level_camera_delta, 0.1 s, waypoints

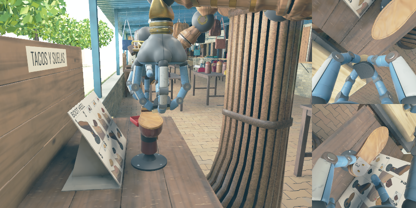R -31 156 864, 4 84 -54, -100 0 -8, 64, tips 0 -42 179, 146 0 158, 0 42 179, -146 0 158. L 14 129 579, 0 100 0, -7 0 100, 37, tips 0 26 176, 27 1 177, 1 -30 177, -28 2 177. Camera 433, 0 22 98, 100 0 0

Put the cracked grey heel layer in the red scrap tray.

R500519499499500500481t500506498i497500502m500491497r503500502 L522513497500515500485t500482489i472499483m498528485r527497485
